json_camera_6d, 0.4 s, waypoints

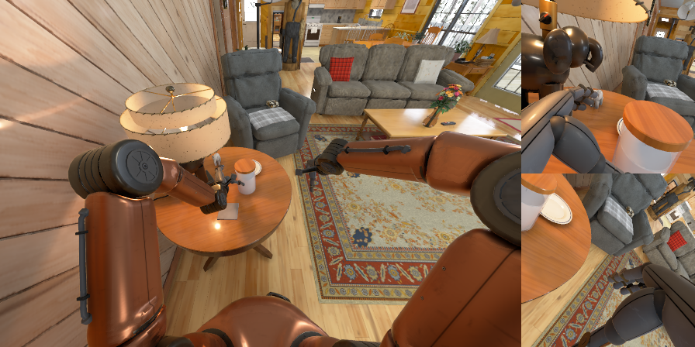R 179 22 639, 0 73 69, 2 -69 73, 81, tips 13 -10 103, 18 89 104, 3 90 105, -11 90 102. L -116 6 758, 58 -10 81, 72 53 -45, 81, tips 12 30 90, 17 -108 90, 3 -109 92, -11 -109 89. Camera 685, 0 -73 -69
{"right": {"position": [0.179, 0.022, 0.639], "rotation": [-1.000, -0.015, 0.016, 0.022, -0.686, 0.727], "gripper": 0.081, "thumb": [0.013, -0.010, 0.103], "index": [0.018, 0.089, 0.104], "middle": [0.003, 0.090, 0.105], "ring": [-0.011, 0.090, 0.102]}, "left": {"position": [-0.116, 0.006, 0.758], "rotation": [0.389, -0.839, -0.380, 0.717, 0.535, -0.447], "gripper": 0.081, "thumb": [0.012, 0.030, 0.090], "index": [0.017, -0.108, 0.090], "middle": [0.003, -0.109, 0.092], "ring": [-0.011, -0.109, 0.089]}}

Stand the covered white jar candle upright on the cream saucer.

{"right": {"position": [0.179, 0.022, 0.639], "rotation": [-1.000, -0.015, 0.016, 0.022, -0.686, 0.727], "gripper": 0.081, "thumb": [0.013, -0.010, 0.103], "index": [0.018, 0.089, 0.104], "middle": [0.003, 0.090, 0.105], "ring": [-0.011, 0.090, 0.102]}, "left": {"position": [-0.115, 0.054, 0.804], "rotation": [0.051, -0.771, -0.635, 0.801, 0.412, -0.435], "gripper": 0.081, "thumb": [0.012, 0.030, 0.090], "index": [0.017, -0.108, 0.090], "middle": [0.003, -0.109, 0.092], "ring": [-0.010, -0.109, 0.089]}}
